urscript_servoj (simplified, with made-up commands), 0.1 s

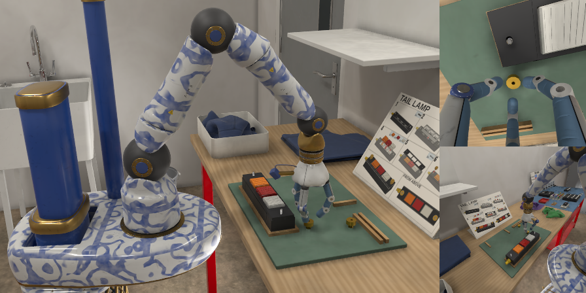R joints 5 24 13 117 -8 40 -47, 459 44 58, 1 0 -100, 50 87 0, 36, tips 0 -26 147, 23 13 146, -22 13 146. Torso joints 540. Base. Camera 243 -1056 676, -1 93 -36, 100 0 -3
servoj([0.0830, 0.4127, 0.2265, 2.0463, -0.1443, 0.6908, -0.8169])
rq_move(191)
set_thumb([0.000, -0.026, 0.147])
set_index([0.023, 0.013, 0.146])
set_middle([-0.022, 0.013, 0.146])
set_torso([0.540])
set_base([0.000, 0.000, 0.0000])

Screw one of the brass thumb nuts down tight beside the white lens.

servoj([0.0692, 0.4514, 0.2155, 2.0498, -0.1591, 0.6556, -0.7968])
rq_move(189)
set_middle([-0.023, 0.013, 0.147])
